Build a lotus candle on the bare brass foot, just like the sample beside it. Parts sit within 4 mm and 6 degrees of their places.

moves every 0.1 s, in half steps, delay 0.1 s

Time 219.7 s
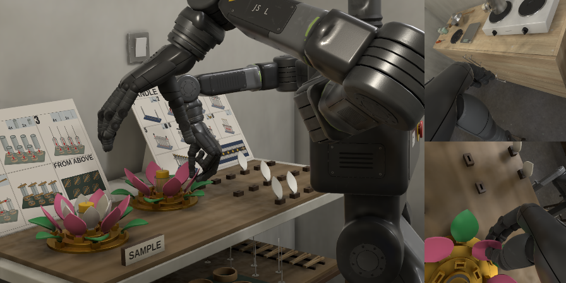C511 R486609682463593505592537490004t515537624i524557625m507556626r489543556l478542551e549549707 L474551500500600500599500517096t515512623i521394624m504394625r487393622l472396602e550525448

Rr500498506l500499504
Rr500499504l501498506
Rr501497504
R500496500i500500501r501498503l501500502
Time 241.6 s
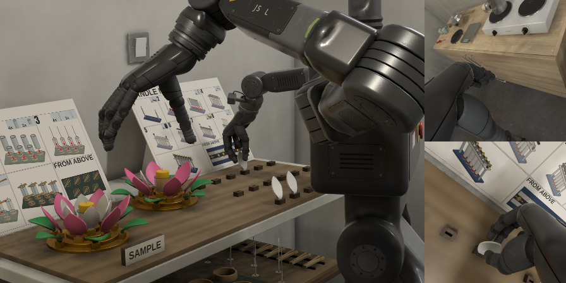C511 R516615757520596482426527561015t515532624i524562626m506562626r490540566l478539559e592549714 L474551500500600500599500517096t515512623i521394624m504394625r487393622l472396602e549526448

Ri500494500
Rt500505500i500494500m500494500
Rt500504500i500494500m500494500
Rt500504500i500495500
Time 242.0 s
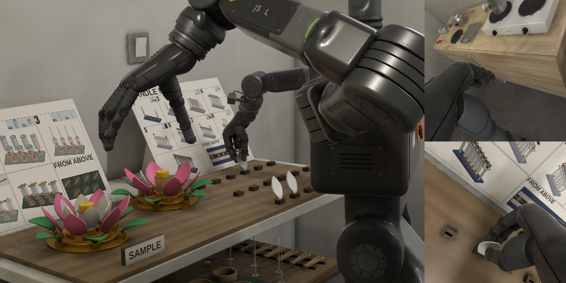C511 R516615757520596482426527561003t515537624i524555626m506556626r490540566l478539559e592549714 L474551500500600500599500517096t515512623i521394624m504394625r487393622l472396602e549526448

Rt500502499i499498499m500499499
R497496499t501507498i499497498m500498498r500500499l501500499
R497494499t501511496i499496498m500496497r500500497l501500497
R497488499t501512496i499495498m500495497
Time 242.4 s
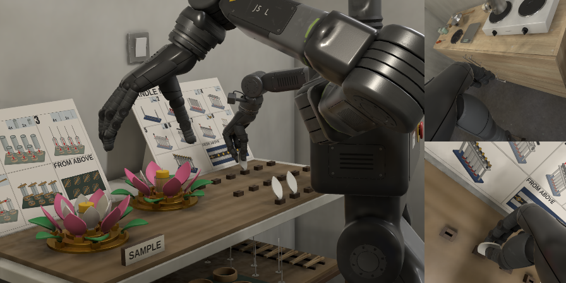C511 R516615757520596482426527561000t515538625i524553626m506553626r490540566l479539559e592549714 L474551500500600500599500517096t515512623i521394624m504394625r487393622l472396602e549526448

R497482499i498494498m500494497r500500497l501500497
R497474499r500500497l501501497
R497466499
R499464498r500500497l500500498
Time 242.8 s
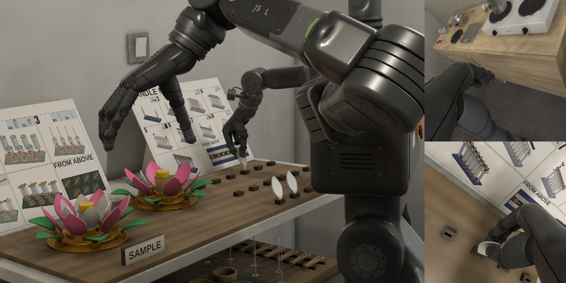C511 R516611757520596482426527561000t515539624i523553626m507553625r490540562l479539555e592548714 L474551500500600500599500517096t515512623i521394624m504394625r487393622l472396602e549526448

R499464498l500500498
R498476501r500501497
hold
Rl500501499
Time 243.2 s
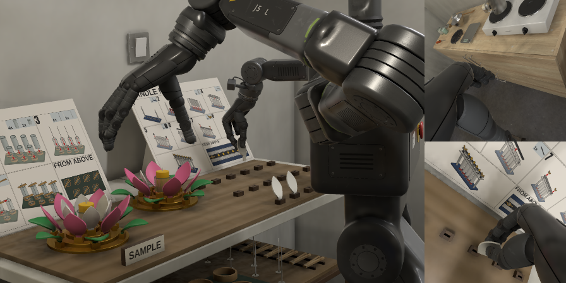C511 R516605757520596482426527561000t515539624i523553626m507553625r490540558l479540553e593547714 L474551500500600500599500517096t515512623i521394624m504394625r487393622l472396602e549526448

hold
Rr499501499l500501499
R499494498
R499486498
R497472499i499494498r500501499l500501499
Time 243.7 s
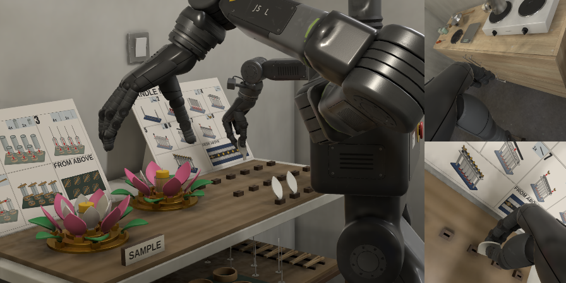C511 R516604757520596482426527561000t515539624i523553626m507553625r490542557l478541551e593547714 L474551500500600500599500517096t515512623i521394624m504394625r487393622l472396602e549526448

R497456499
R493446493500496500500
R486442483500488500500
R473450465500476500500
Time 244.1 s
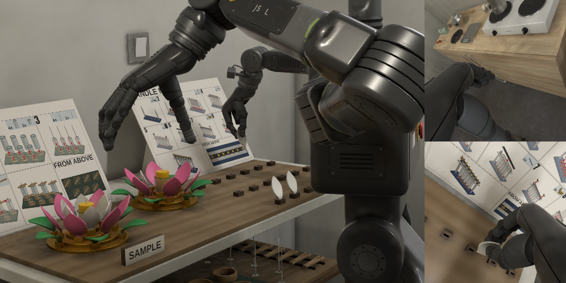C511 R516596757520596483424527560000t515539624i524552626m507553625r490543556l478542551e593546714 L474551500500600500599500517096t515512623i521394624m504394625r487393622l472396602e549526448

R463464446500464500500e489490502
R452478426500452500500e484490501
R443490413500440500500e475494503
R439498404500434500500
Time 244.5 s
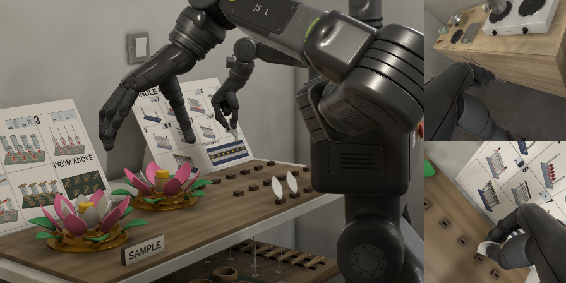C511 R508589745524597490411526536000t515539624i524552626m507553625r490543556l478542551e590544714 L474551500500600500599500517096t515512623i521394624m504394625r487393622l472396602e549526448

R439500404500434500500
R437500402498432501500
R437500402497432499500
R437500402497434499500
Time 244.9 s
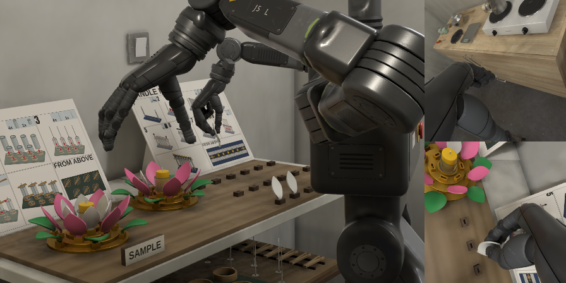C511 R496589725526597502404526490000t515539624i524552626m507553625r490543556l478542551e582545714 L474551500500600500599500517096t515512623i521394624m504394625r487393622l472396602e549526448

R437500402498434501500t502512496r500501500e432496493
R439500404498434501500
R439498404498434501500
R440500403498434501500
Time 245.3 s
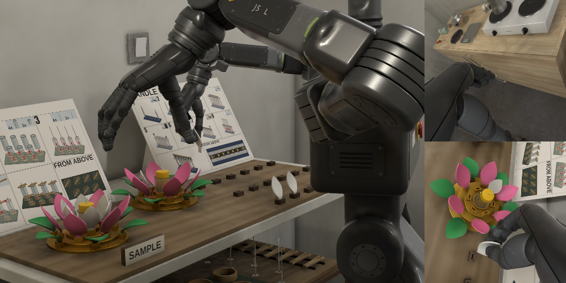C511 R483589706522597513419525447000t515539624i524552626m507553625r490543556l478542551e568544713 L474551500500600500599500517096t515512623i521394624m504394625r487393622l472396602e549526448

R441498404498432501500
R442500406500434500500e411498466
R444502408499436498500e408496459
R450508420500444500500e420500458
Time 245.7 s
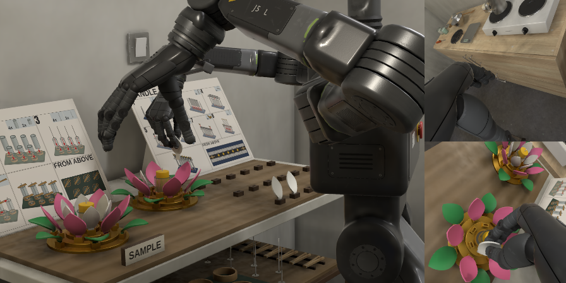C511 R471589686514597521453525416000t515539624i524552626m507553625r490543556l478542551e550545707 L474551500500600500599500517096t515512623i521394624m504394625r487393622l472396602e549526448

R458518432498452501500
R471534452498466501500
R483544473498480501500
R493548490500490500500
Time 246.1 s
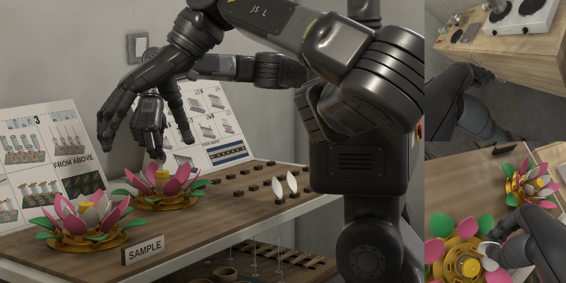C511 R462594673507597524481525405000t515539624i524552626m507553625r490543556l478542551e536547699 L474551499500600500599500517096t515512623i521394624m504394625r487393622l472396602e549526448

R499546498
R501540502
R501530502
R501518502
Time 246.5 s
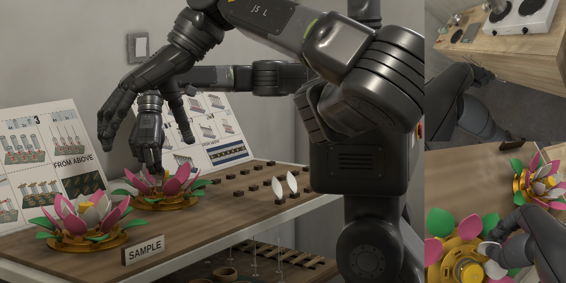C511 R462603672506597524484525405000t515539624i524552626m507553625r490543556l478542551e534551698 L474551500500600500599500517096t515512623i521394624m504394625r487393622l472396602e549526448

hold
hold
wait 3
R502500503
R503500505
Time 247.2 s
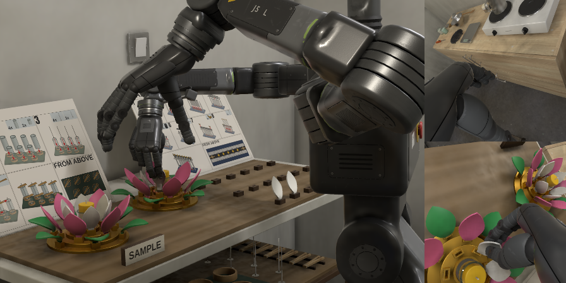C511 R462605672506597524483525405000t515539624i524552626m507553625r490543556l478542551e535552698 L474551500500600500599500517096t515512623i521394624m504394625r487393622l472396602e549526448

hold
hold
hold
R499504498
R499508498
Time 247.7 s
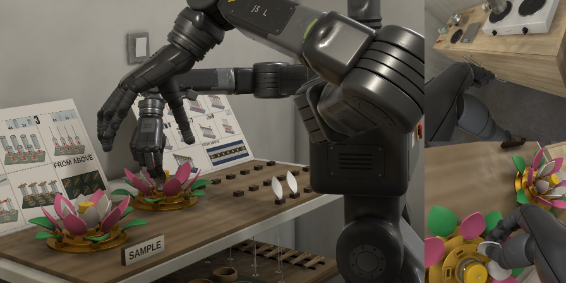C511 R462605673506597524483525405000t515539624i524552626m507553625r490543556l478542551e535552698 L474551500500600500599500517096t515512623i521394624m504394625r487393622l472396602e549526448

R499510498
R498506501
R499504503
R501502504
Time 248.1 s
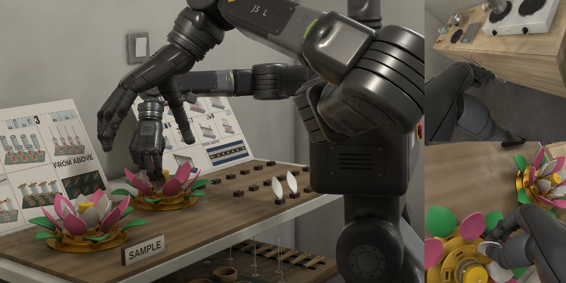C511 R462607672506597524483525405000t515539624i524552626m507553625r490543556l478542551e535553698 L474551500500600500599500517096t515512623i521394624m504394625r487393622l472396602e549526448

R502506503
R501506502500502500500
R500506500
hold
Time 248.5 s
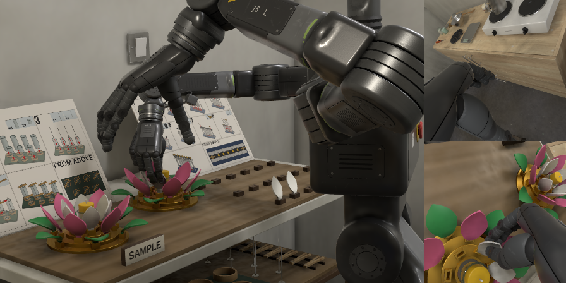C511 R462608672506597524483525405000t515539624i524552626m507553625r490543556l478542551e535554698 L474551500500600500599500517096t515512623i521394624m504394625r487393622l472396602e549526448

hold
R501498502
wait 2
R501502502
R501506502499500498500
R501508502
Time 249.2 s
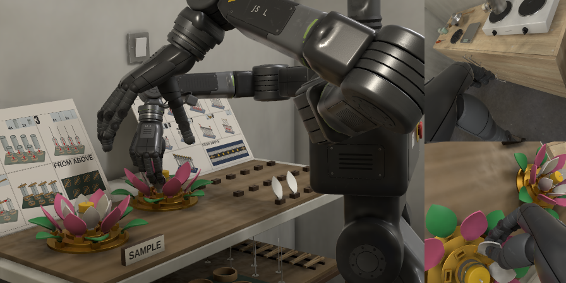C511 R462608672506597524483525405000t515539624i524552626m507553625r490543556l478542551e535554698 L474551500500600500599500517096t515512623i521394624m504394625r487393622l472396602e549526448

R498506501t501506498i500497499m499497499
Rt501500500i500499500m500499500
R501500502t500499500i500501500m500501500
Rt500499500i499502500m500502500
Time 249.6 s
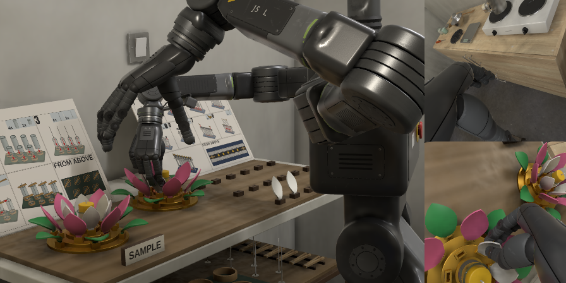C511 R462609672507597524483524405000t516539624i524553626m507553626r490543556l478542551e534555697 L474551500500600500599500517096t515512623i521394624m504394625r487393622l472396602e549526448

R501500502t500498500i500503500m500503500
Rt500497500i500503500m500503500
Rt500494500i500508500m500507500r500498503l500499503
Rt500496500r500499503
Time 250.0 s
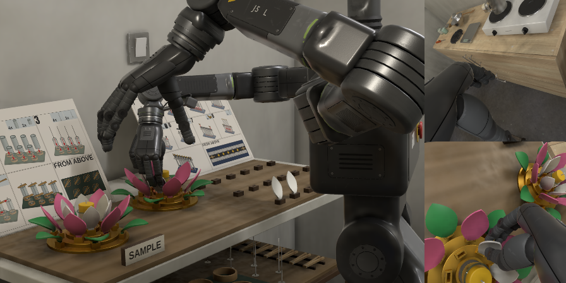C511 R462610672507597524483525405005t515536625i524556626m507556626r490543556l478542551e534555698 L474551500500600500599500517096t515512623i521394624m504394625r487393622l472396602e549526448

Ri500504500r500498506l501498506
Rr500499504l501499503
hold
Rm499500500r500500502l500500502
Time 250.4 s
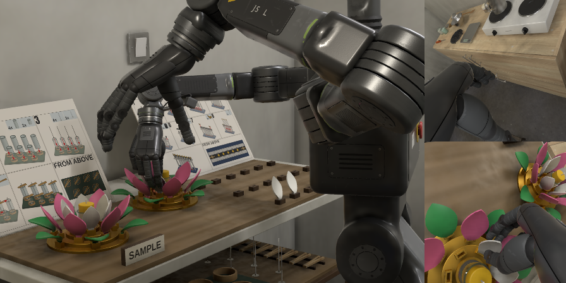C511 R462610672507597524483525405015t515532624i524562626m507562626r490541562l479540556e534555698 L474551500500600500599500517096t515512623i521394624m504394625r487393622l472396602e549526448

R501498502r500500502
R500494500r500500502
R499486498r500500502l500500502e497488499
R499478496e498480501
R499468496e498482501
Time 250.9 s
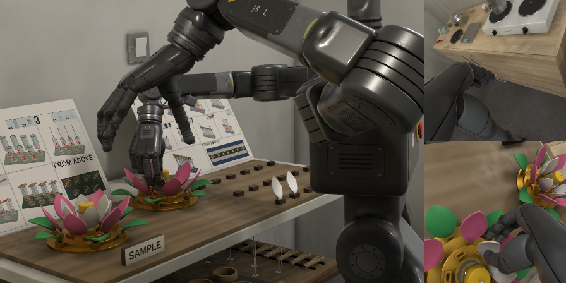C511 R462608672507597524483525405015t515532625i524562626m506562626r490541565l478540559e534554698 L474551500500600500599500517096t515512623i521394624m504394625r487393622l472396602e549526448

R501460494r500499501
R511458498500508500500
R527462508500518500500
R549472522500530500500
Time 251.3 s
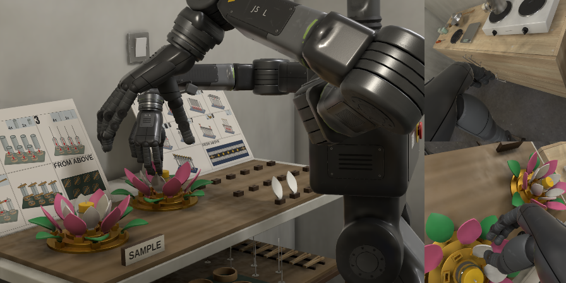C511 R463600671508597524479525405015t515532625i524562626m506562626r490540566l478540559e535550698 L474551500500600500599500517096t515512623i521394624m504394625r487393622l472396602e549526448

R573482535500542500500
R589492545500552500500
R598498551500558500500
R601500552500560500500e631490538
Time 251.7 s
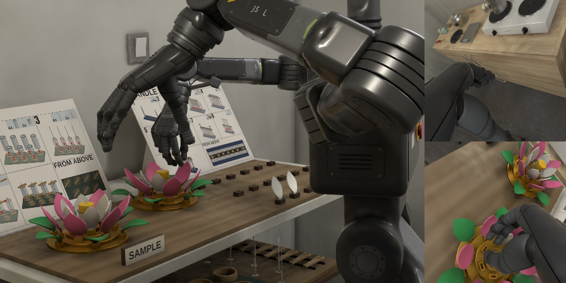C511 R479597678514597521451525417015t515532625i524562626m506562626r490540566l478540559e552549708 L474551500500600500599500517096t515512623i521394624m504394625r487393622l472396602e549526448

R601500552502560499500e630486527
R601498552502562499500
R601500552501562497500
R600498553501560497500
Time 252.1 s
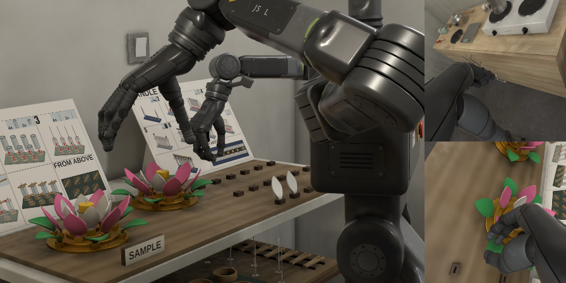C511 R500597688522597513420526446015t515532625i524562626m506562626r490540566l478540559e579547714 L474551500500600500599500517096t515512623i521394624m504394625r487393622l472396602e550526448

R601500554501560497500
R601500554502560499500
R601500554502562499500
R601500552501560497500e611494457
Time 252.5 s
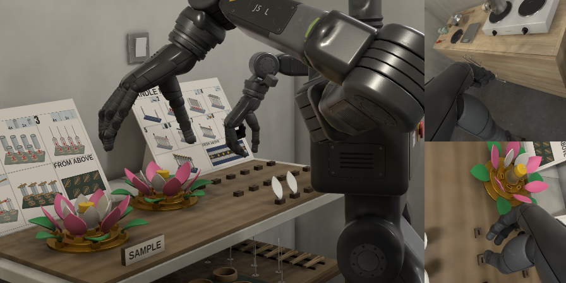C511 R522597699526596503405526484015t515532625i524562626m506562626r490540566l478540559e606545711 L474551500500600500599500517096t515512623i521394624m504394625r487393622l472396602e549526448

R602500553501560497500e606498449
R600498553501560497500
R600498553501560497500
R598502551501558497500
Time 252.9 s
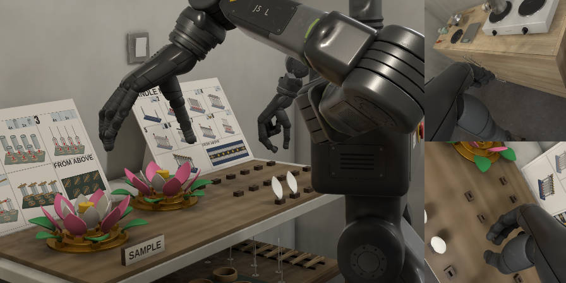C511 R543597709526596492407527526015t515532625i524562626m506562626r490540566l478540559e628544701 L475551500500600500599500517096t515512623i521394624m504394625r487393622l472396602e549526448

R589508545501552497500
R573516535501542497500e552500452
R554526526501530497500
R533532513500518500500
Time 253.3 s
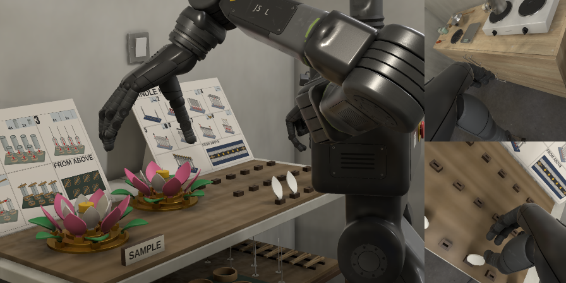C511 R561599717523596483422528556015t515532625i524562626m506562626r490540566l478540559e642543689 L474551500500600500599500517096t515512623i521394624m504394625r487393622l472396602e549526448

R517532503500508500500
R506522498
R501510497
hold
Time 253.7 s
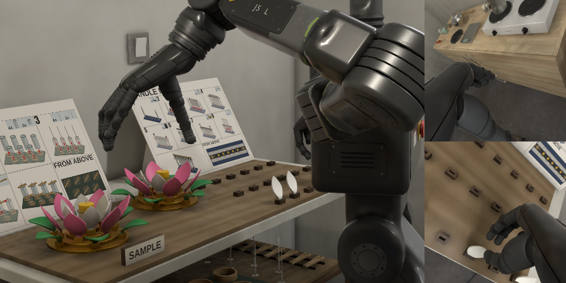C511 R565605718521596482426528561015t515532625i524562626m506562626r490540566l478540559e645543686 L474551500500600500599500517096t515512623i521394624m504394625r487393622l472396602e549526448

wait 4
R494500499
hold
hold
hold
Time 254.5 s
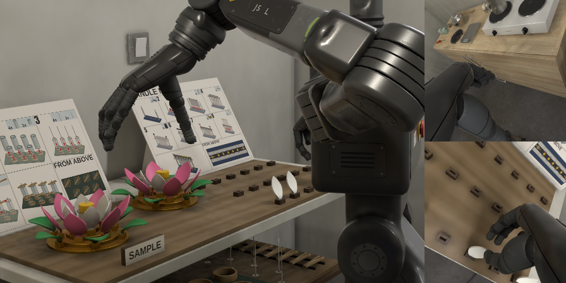C511 R564605718522596482425528561015t515532625i524562626m506562626r490540566l478540559e645543686 L474551500500600500599500517096t515512623i521394624m504394625r487393622l472396602e549526448

R500502500500502500500
R501508497
R502516496
R503524493
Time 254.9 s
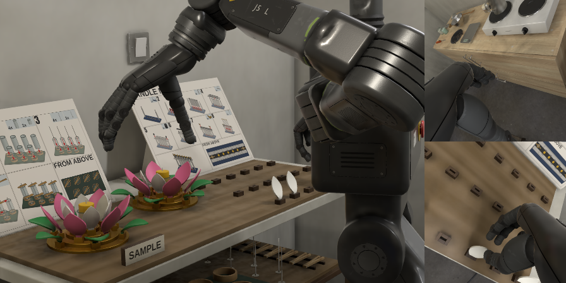C511 R565607718521596482426528561015t515532625i524562626m506562626r490540566l478540559e645542686 L474551500500600500599500517096t515512623i521394624m504394625r487393622l472396602e549526448

R504528492501500502500
R505530494
R507526495
R505522497
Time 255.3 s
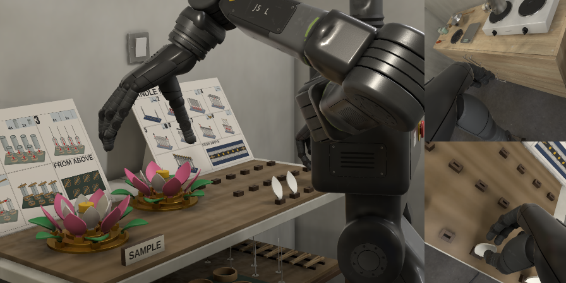C511 R566613716521596483426527561015t515532625i524562626m506562626r490540566l478540559e646542685 L474551500500600500599500517096t515512623i521394624m504394625r487393622l472396602e549526448

hold
hold
hold
R497500499t500505500i500493500m500494500
hold
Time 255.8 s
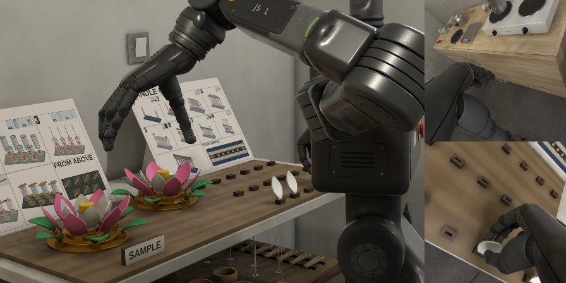C511 R567615716521596483426527561015t515532625i524562626m506562626r490540566l478540559e646542685 L474551500500600500599500517096t515512623i521394624m504394625r487393622l472396602e549526448

Rt500505500i500492499m500494500
Rt500505500i500493499m500494500
Rt499505500m500494500
Rt500502499i499498499m500499499
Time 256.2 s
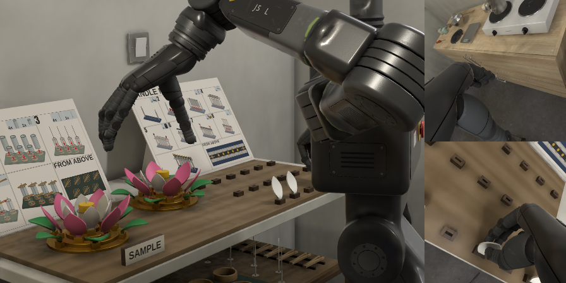C511 R566615716521596483426527561001t516538625i524553626m506554626r490540566l478540559e646542685 L474551500500600500599500517096t515512623i521394624m504394625r487393622l472396602e549526448

Rt500506497i498497498m500499498r500500499l501500499
Rt501511496i498496498m500497497r500500497l501500498
R498498501t501512496i499494498m500495498l501500497
Ri499494498r500500497
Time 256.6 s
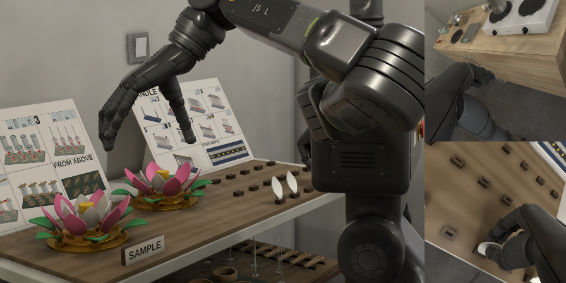C511 R566615716521596483426527561000t515539624i524552625m506553625r490540565l479540558e646542685 L474551500500600500599500517096t515512623i521394624m504394625r487393622l472396602e549526448

Rr500500497l500500498
R497494499m499495497r500500497l500500498e504506495
R497490499r500500497l500501498
R498486501
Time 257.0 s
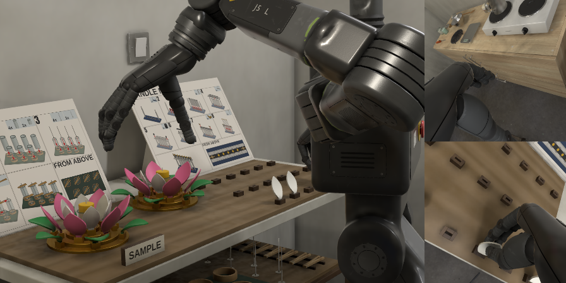C511 R567615716521596483426527561000t515539624i524552625m506553625r490540561l479540555e646542685 L474551500500600500599500517096t515512623i521394624m504394625r487393622l472396602e549526448

R498478501m500496498r500501497l500501498
R497470499
R497464499
R497462499r500501498l500501498
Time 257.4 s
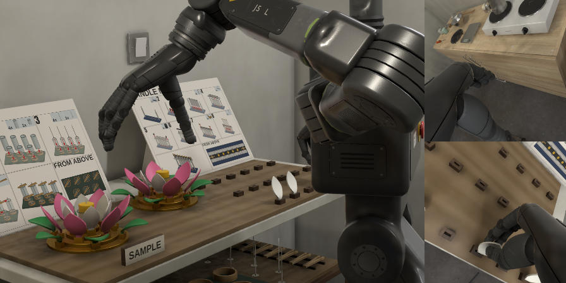C511 R566610716521596483426527561000t515539624i524552625m506553625r490540558l478541553e647542684 L474551500500600500599500517096t515512623i521394624m504394625r487393622l472396602e549526448

R498472501
R497486499
R498496501t502510496r499502499
hold
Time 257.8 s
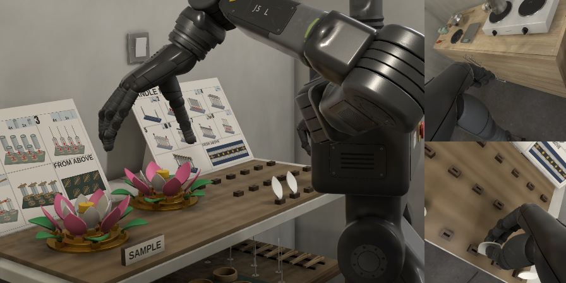C511 R566605716521596483426527561000t515539624i524552625m506553625r490541556l478542551e647542683 L474551500500600500599500517096t515512623i521394624m504394625r487393622l472396602e549526448

hold
R497490499
R497480499e504506495
R497464499e504506495
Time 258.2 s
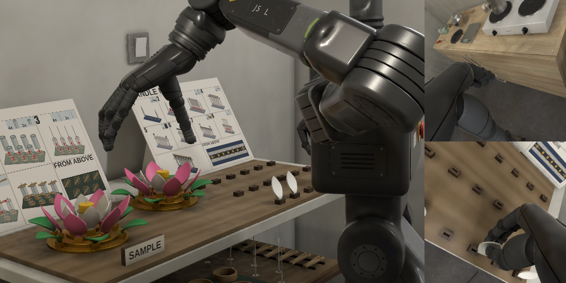C511 R566604716521596483426527561000t516539624i524552625m506553625r490543556l478542551e647541683 L474551500500600500599500517096t515512623i521394624m504394625r487393622l472396602e549526448

R496450501500502500500e501502497
R484442499500504500500e493498507
R469446494499508498500
R445456491499516498500
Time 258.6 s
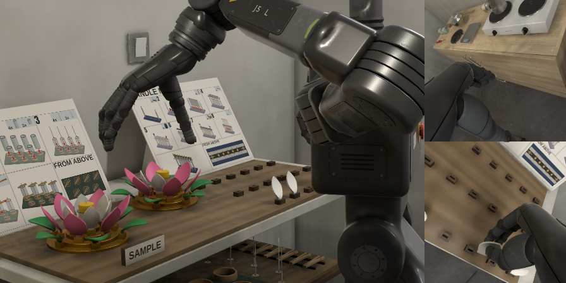C511 R565595716520596483427527562000t516539624i524552625m506553625r490543556l478542551e647542683 L475551500500600500599500517096t515512623i521394624m504394625r487393622l472396602e549526448

R424472489500522500500
R407486484500528500500
R393496482500532500500
R387500481500534500500
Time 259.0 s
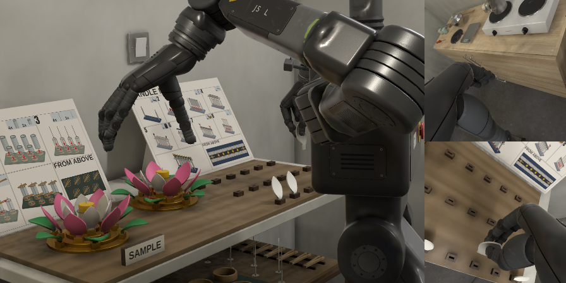C511 R552589713517596480436527572000t516539624i524552625m506553625r490543556l478542551e636541694 L474551500500600500599500517096t515512623i521394624m504394625r487393622l472396602e549526448

R387500481500536500500
R389500480500536500500
R388500478501534502500
R388498478503534501500
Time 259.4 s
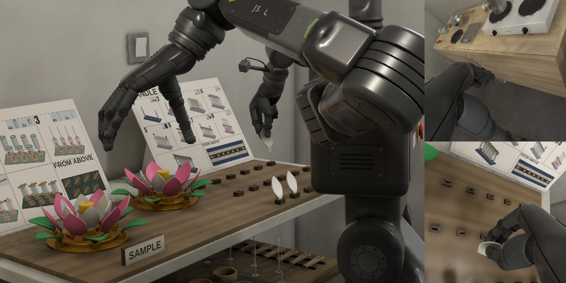C511 R529589709512596476456527586000t516539624i524552625m506553625r490543556l478542551e612544709 L474551500500600500599500517096t515512623i521394624m504394625r487393622l472396602e549526448

R389498480502534499500e366512524
R389498480500534500500e363508509
R389498480501534502500e371506499
R390502478501534502500i498493498m500497499
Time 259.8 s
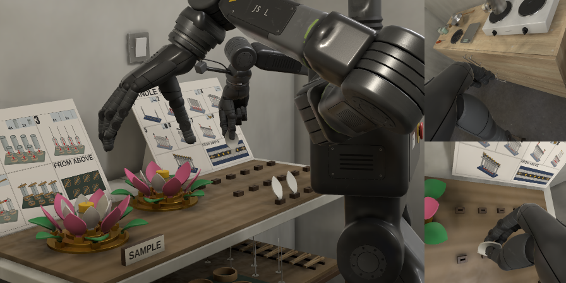C511 R505589705506596474478527594000t516539624i524552625m506553625r490543556l478542551e584547714 L474551500500600500599500517096t515512623i521394624m504394625r487393622l472396602e549526448

R390502481503534501500
R392500480500534500500
R396504479500532500500e386486462
R411514484501528502500e412484464
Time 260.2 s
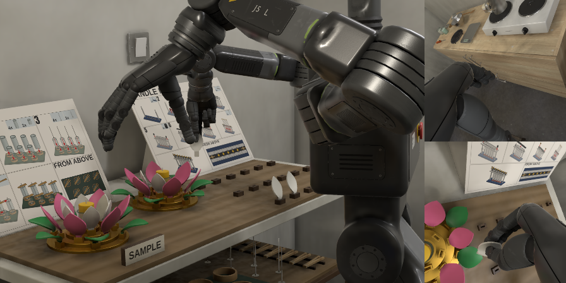C511 R483589701499596474502526596000t515539624i524552626m507553625r490543556l478542551e557549710 L474551500500600500599500517096t515512623i521394624m504394625r487393622l472396602e549526448

R429524488501522502500
R457538493501514502500
R476546497501508502500
R493548500
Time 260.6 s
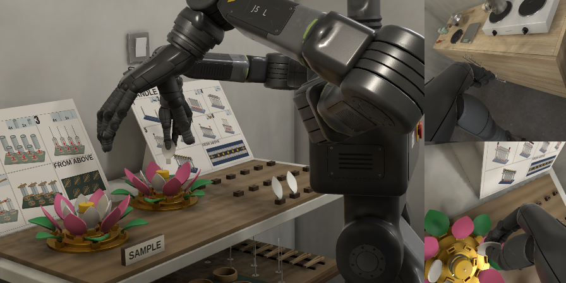C511 R467594698495597475517526595000t515539624i524551626m507553625r490543556l478542551e542548703 L474551500500600500599500517096t515512623i521394624m504394625r487393622l472396602e549526448

R498546501
R501536502
R501524502
R500512500
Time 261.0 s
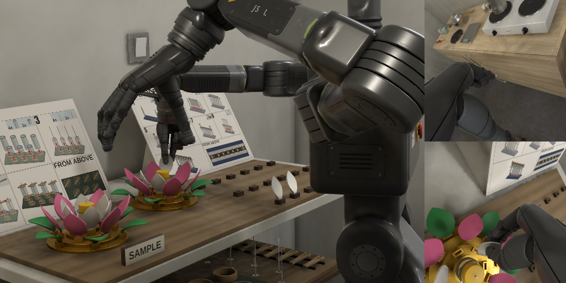C511 R466603698494597475519526595000t515539624i524551626m507553625r490543556l478542551e541552702 L474551500500600500599500517096t515512623i521394624m504394625r487393622l472396602e549526448

hold
hold
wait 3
R502500503
hold
